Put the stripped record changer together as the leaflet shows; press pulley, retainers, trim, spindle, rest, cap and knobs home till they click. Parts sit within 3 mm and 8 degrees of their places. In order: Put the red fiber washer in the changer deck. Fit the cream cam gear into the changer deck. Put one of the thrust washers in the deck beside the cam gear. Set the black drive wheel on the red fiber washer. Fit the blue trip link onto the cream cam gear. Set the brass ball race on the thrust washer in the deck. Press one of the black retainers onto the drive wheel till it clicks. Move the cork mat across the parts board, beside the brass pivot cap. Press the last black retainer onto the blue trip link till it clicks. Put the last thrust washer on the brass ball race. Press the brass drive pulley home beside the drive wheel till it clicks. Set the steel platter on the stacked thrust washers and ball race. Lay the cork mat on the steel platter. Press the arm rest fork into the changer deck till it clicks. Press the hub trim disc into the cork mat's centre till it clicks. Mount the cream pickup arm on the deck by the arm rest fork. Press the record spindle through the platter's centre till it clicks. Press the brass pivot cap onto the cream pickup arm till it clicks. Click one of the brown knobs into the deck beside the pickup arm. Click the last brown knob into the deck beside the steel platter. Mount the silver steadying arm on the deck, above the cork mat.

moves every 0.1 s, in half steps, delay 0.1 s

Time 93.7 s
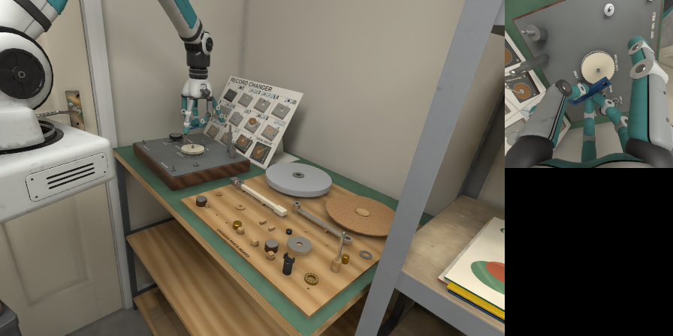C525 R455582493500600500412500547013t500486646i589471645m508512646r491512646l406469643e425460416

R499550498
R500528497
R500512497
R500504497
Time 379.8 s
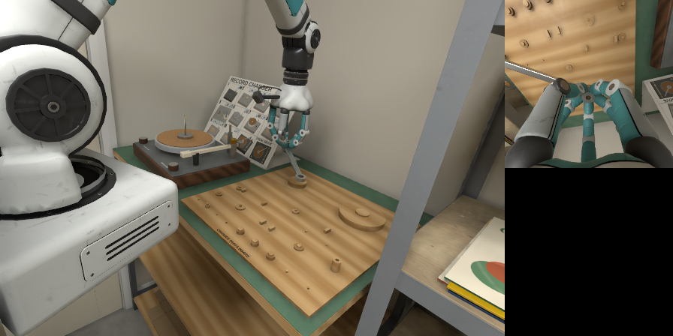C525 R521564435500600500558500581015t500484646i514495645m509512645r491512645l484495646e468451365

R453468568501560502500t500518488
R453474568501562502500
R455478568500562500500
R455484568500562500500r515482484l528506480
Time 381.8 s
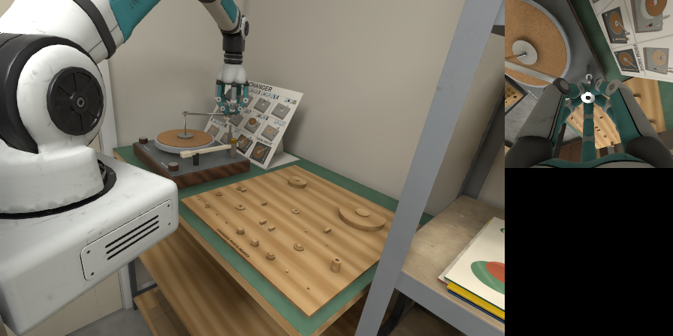C525 R483564492501600500572499431015t500484646i514495645m509512645r491512645l484495646e458476396

hold
hold
hold
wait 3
R502502496500492500500
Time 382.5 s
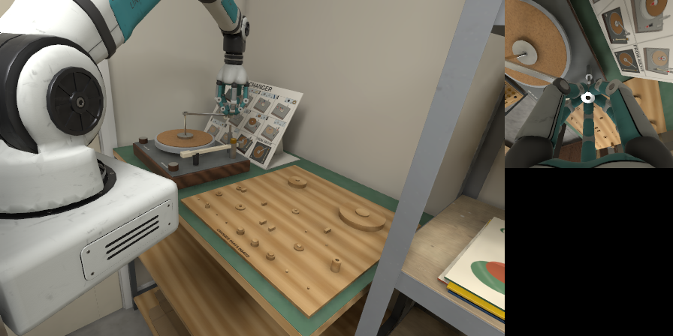C525 R483564492500600500572500431015t500484646i514495645m509512645r491512645l484495646e458476396

R502508496500488500500
R502514496500490500500
R500518497
R499518496t499520487i478505485m485481485l531504477
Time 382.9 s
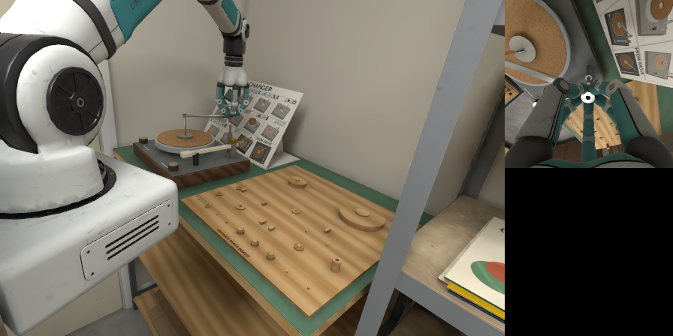C525 R484567492500600500577500436015t500484646i514495645m508512645r490512645l484495646e458477397

R499516496
hold
R500500497
hold
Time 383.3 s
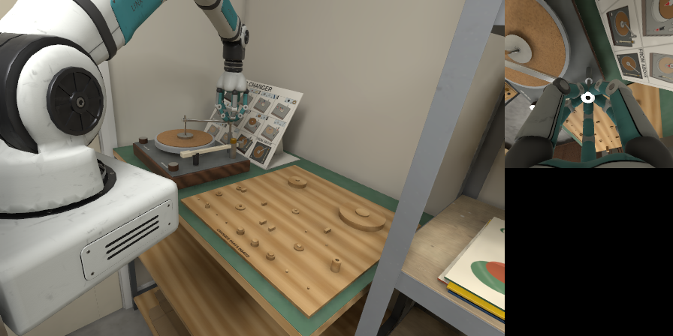C525 R483570492500600500577500436015t500484646i514495645m509512645r490512645l484495646e458477397

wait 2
R502498496
R502500496
R500504497
R500508497t499520487i478504486m485482485
R500508497t499520487
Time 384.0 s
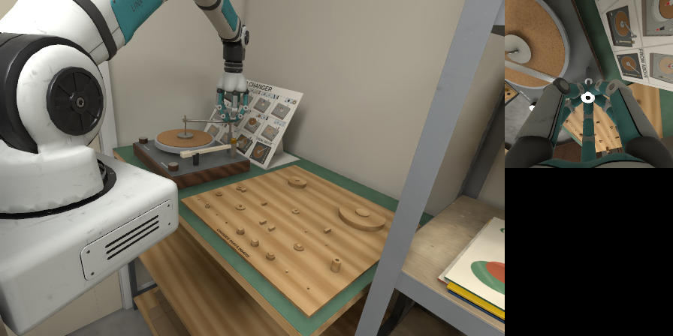C525 R483571492500600500577500436015t500484646i514495645m509512645r490512645l484495646e458478397

R502510496t499520487r515482485
R502508496t499519488i481504488m487484487r514484487l529503479
R502508496t499517489i482503490m488486489r513486489l528502481
R502508496t499515491i486502493m490489492r511489492l525501484
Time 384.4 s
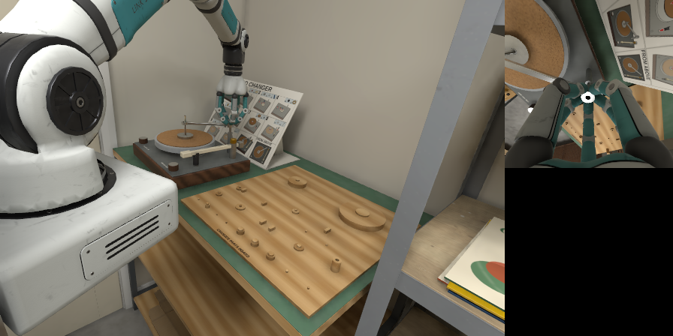C525 R483573492500600500577500436015t500484646i514495645m509512645r491512645l484495646e459479398

R500508497t499515491i486502492
R500508497t499517490i484503491m489488491r511487490l526502482
R500508497t499518488i481504488m487485488r513485487l529503479
R500508497t499517490i483503490m489487490r511487490l527502482
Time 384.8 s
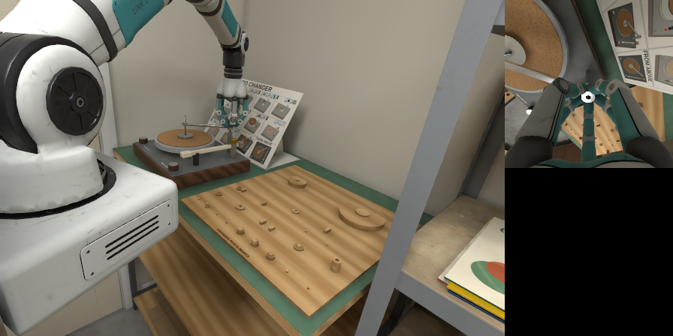C525 R483575492500600500577500436015t500483646i514495645m509513646r491512645l484495646e459479398

R500512497t499518489i481503488m488485488r512485488l528502480
R500512497t499520487i479504486m486483486r514483486l531503477
R500510497t499521487i477505485m485482485r515482485l532504476
Rt499521486
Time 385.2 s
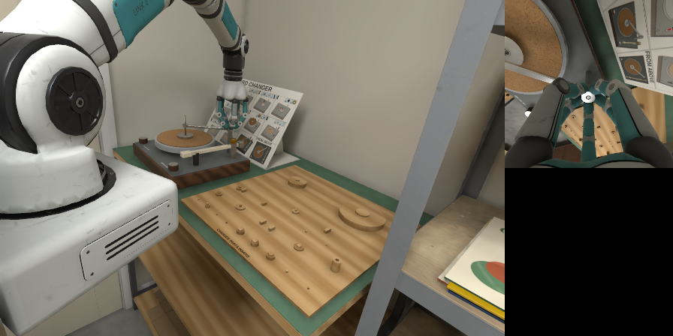C525 R484577492500600500577500436015t500484646i514495645m509512646r491512645l484495646e459480399

Rt499521487l532503476
Rt499521487
Rt499521487
Rt499511494i488503494m492490493r508490493l518502490
R499498496t500500499i499500500m500499500r500499500l501500500
Rt500499500i501500500m500501500r500501500l499500500
Rm500501500r500501500
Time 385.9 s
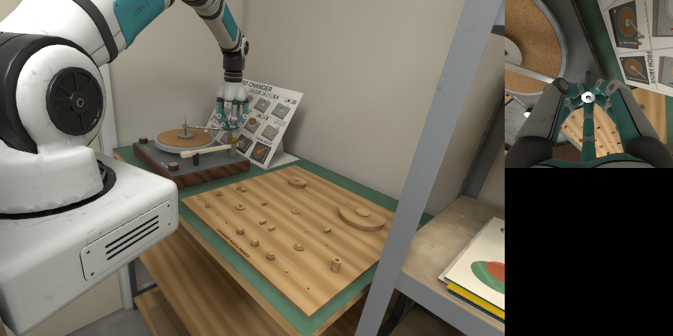C525 R484577492500600500577500436017t500482646i515495646m510513646r490513646l483494647e459480399

R500498497t500499500i500500499r500501499l499500499
Ri500499499m500501499l499500499
Rt500495500i504498500m503504500r497504500l495499500
Rt500492500i510497500m506508499r494508500l492498500
Ri510497501m506507501r495507501l493498501
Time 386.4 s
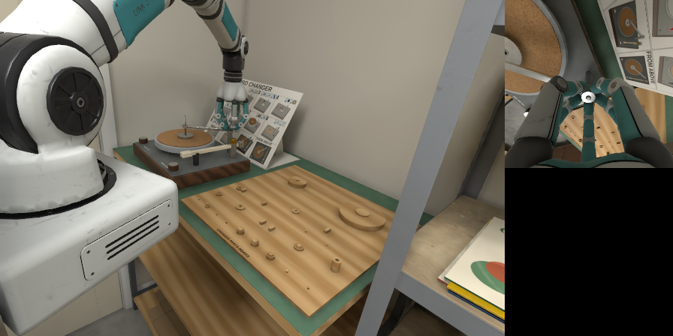C525 R483577492500600500577500436027t500477646i520493645m512517646r487517645l478493646e459480399

Ri506498501m504505501
R500492497m501502501
R500486497
R500476497
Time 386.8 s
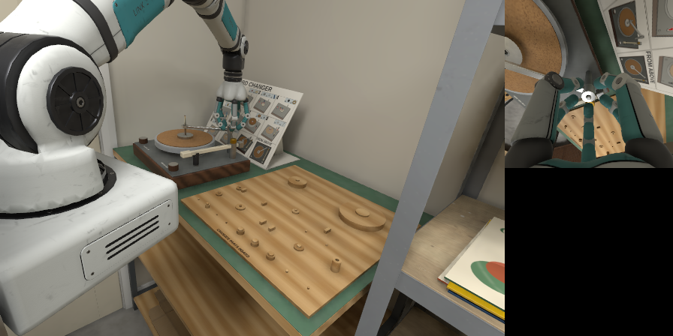C525 R483576492500600500577500436037t500473646i526491646m516522646r484521646l474492647e459480399

R500470497
R499458491t500500501
R497442482
R493428466
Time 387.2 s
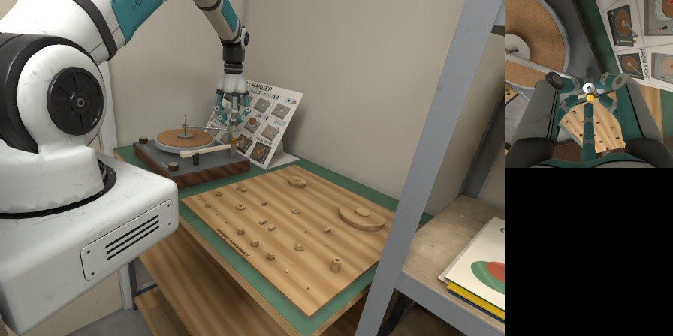C525 R483567491500600500577500436038t500473647i526491646m516522646r484521646l474492647e458475396

R487428443
R480440423
R475456410
R476472407
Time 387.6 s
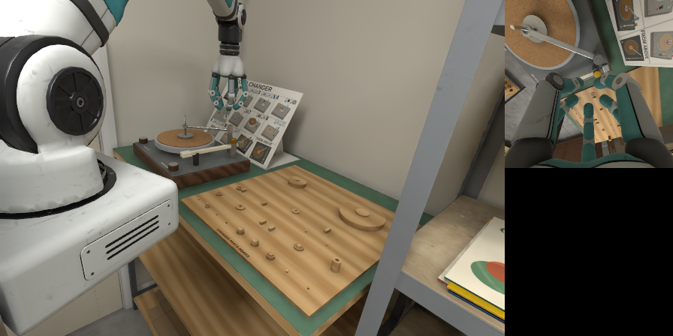C525 R479555476500600501577500436038t500473647i526491646m516522646r484521646l474492647e454459382

R479486415
R484494433
R489498456
R494498475
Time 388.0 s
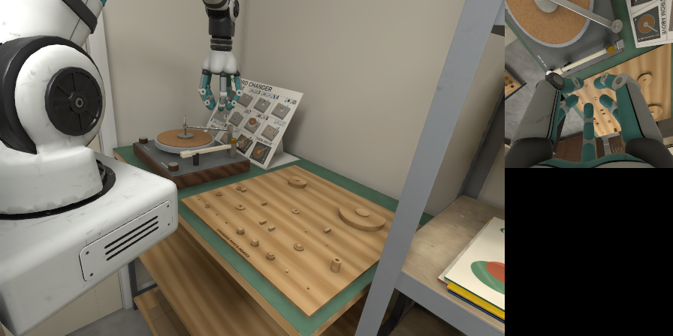C525 R475554462500600500577500436038t500473647i526491646m516522646r484521646l474492647e451450371

R498500487
R500498493
hold
hold
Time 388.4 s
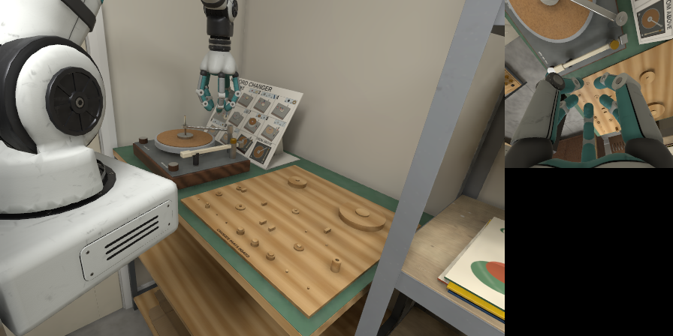C525 R475554461500600500577500436038t500473647i526491646m516522646r484521646l474492647e451449370

hold
hold
hold
hold
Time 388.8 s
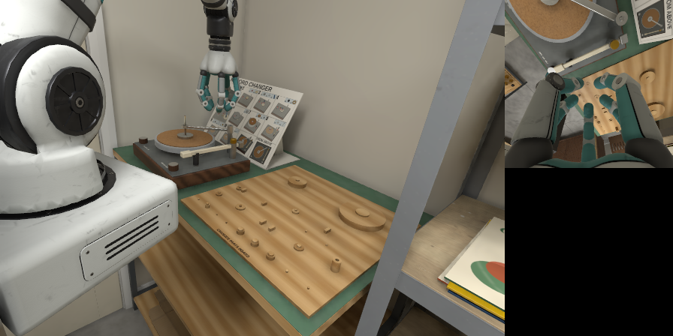C525 R475554461500600500577500436038t500473647i526491646m516522646r484521646l474492647e451449370

hold
hold
hold
hold
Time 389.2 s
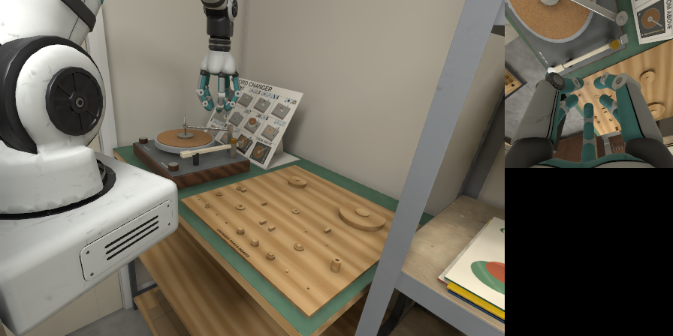C525 R475554461500600500577500436038t500473647i526491646m516522646r484521646l474492647e451449370

done
